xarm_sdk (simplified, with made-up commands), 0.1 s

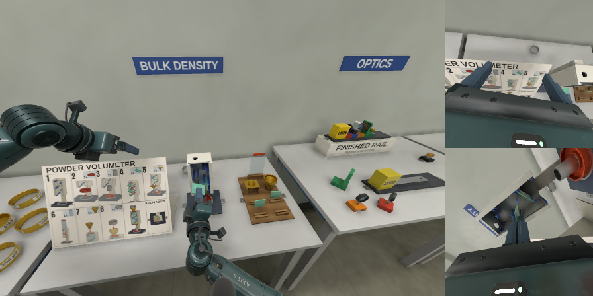R 489 90 174, 99 15 0, -6 40 -92, 1. L 507 336 344, 70 0 -72, -2 -100 -1, 106. Base. Camera 118 0 606, 84 0 -54, 0 -100 0
right.set_servo_cartesian([488.9, 90.4, 174.0, -90.0, 23.8, -81.5])
right.set_gripper_position(10)
left.set_servo_cartesian([507.3, 335.7, 343.9, -178.9, -44.2, -1.9])
left.set_gripper_position(821)
base.move(0.0, 0.0, 0.0)

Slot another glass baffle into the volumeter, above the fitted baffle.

right.set_servo_cartesian([490.4, 90.4, 173.0, -90.1, 23.7, -81.5])
right.set_gripper_position(2)
left.set_servo_cartesian([507.3, 335.7, 344.0, -178.9, -44.2, -1.9])
base.move(0.0, 0.2, 0.0)
